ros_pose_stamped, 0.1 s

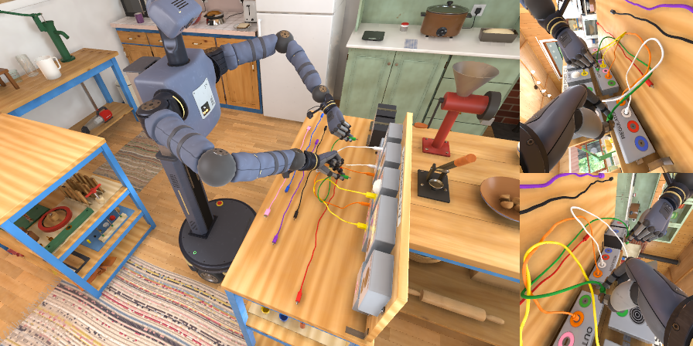R 664 -80 979, 81 -9 -57, 10 99 0, 1, tips 14 35 124, 16 58 126, 7 45 63, -10 43 56, -22 42 51. L 677 126 1001, 82 -6 -57, 7 100 0, 2, tips 14 -35 124, 16 -58 126, 7 -45 62, -10 -43 56, -22 -42 51. Base. Camera 620 -813 1691, -25 67 -70, 96 29 -7
right_pose: {position: {x: 0.6639, y: -0.0803, z: 0.9794}, orientation: {x: 0.045, y: 0.886, z: -0.026, w: 0.461}}
right_gripper: {position: 0.0014}
right_thumb: {thumb_x: 0.0143, thumb_y: 0.0350, thumb_z: 0.1243}
right_index: {index_x: 0.0164, index_y: 0.0578, index_z: 0.1255}
right_middle: {middle_x: 0.0066, middle_y: 0.0450, middle_z: 0.0634}
right_ring: {ring_x: -0.0100, ring_y: 0.0430, ring_z: 0.0561}
right_little: {little_x: -0.0218, little_y: 0.0415, little_z: 0.0509}
left_pose: {position: {x: 0.6773, y: 0.1260, z: 1.0011}, orientation: {x: 0.030, y: 0.886, z: -0.015, w: 0.462}}
left_gripper: {position: 0.0016}
left_thumb: {thumb_x: 0.0143, thumb_y: -0.0346, thumb_z: 0.1242}
left_index: {index_x: 0.0158, index_y: -0.0576, index_z: 0.1256}
left_middle: {middle_x: 0.0068, middle_y: -0.0448, middle_z: 0.0625}
left_ring: {ring_x: -0.0104, ring_y: -0.0432, ring_z: 0.0558}
left_little: {little_x: -0.0220, little_y: -0.0418, little_z: 0.0513}
base: {forward: 0.0000, left: 0.0000, turn_left: 0.000}

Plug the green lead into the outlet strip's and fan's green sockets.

right_pose: {position: {x: 0.6823, y: -0.0823, z: 0.9432}, orientation: {x: 0.045, y: 0.886, z: -0.024, w: 0.461}}
right_gripper: {position: 0.0000}
right_thumb: {thumb_x: 0.0152, thumb_y: 0.0439, thumb_z: 0.1214}
right_index: {index_x: 0.0174, index_y: 0.0498, index_z: 0.1235}
right_middle: {middle_x: 0.0066, middle_y: 0.0453, middle_z: 0.0635}
right_ring: {ring_x: -0.0102, ring_y: 0.0432, ring_z: 0.0559}
right_little: {little_x: -0.0214, little_y: 0.0415, little_z: 0.0509}
left_pose: {position: {x: 0.6967, y: 0.1216, z: 0.9559}, orientation: {x: 0.046, y: 0.886, z: -0.023, w: 0.462}}
left_gripper: {position: 0.0000}
left_thumb: {thumb_x: 0.0153, thumb_y: -0.0456, thumb_z: 0.1212}
left_index: {index_x: 0.0178, index_y: -0.0476, index_z: 0.1226}
left_middle: {middle_x: 0.0067, middle_y: -0.0448, middle_z: 0.0623}
left_ring: {ring_x: -0.0106, ring_y: -0.0435, ring_z: 0.0554}
left_little: {little_x: -0.0216, little_y: -0.0417, little_z: 0.0513}
base: {forward: -0.0001, left: 0.0000, turn_left: 0.000}
